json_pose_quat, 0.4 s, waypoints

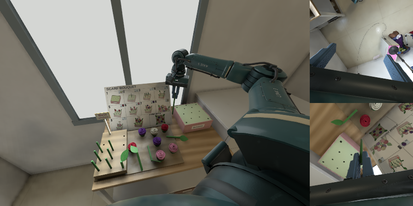R 452 -441 257, 0 1 -100, 82 58 0, 7. L 268 337 359, 0 -1 -100, -48 88 -1, 110. Base. Head -36 37. Camera 100 -51 595, 65 -46 -60, -58 -81 0
{"right": {"position": [0.452, -0.441, 0.257], "rotation": [0.002, -0.460, -0.888, -0.003], "gripper": 0.007}, "left": {"position": [0.268, 0.337, 0.359], "rotation": [0.002, 0.245, -0.969, 0.004], "gripper": 0.110}, "base": [0.000, 0.000, 0.000], "head": [-0.621, 0.647]}

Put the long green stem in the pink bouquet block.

{"right": {"position": [0.416, -0.595, 0.244], "rotation": [0.000, -0.555, -0.832, -0.002], "gripper": 0.000}}
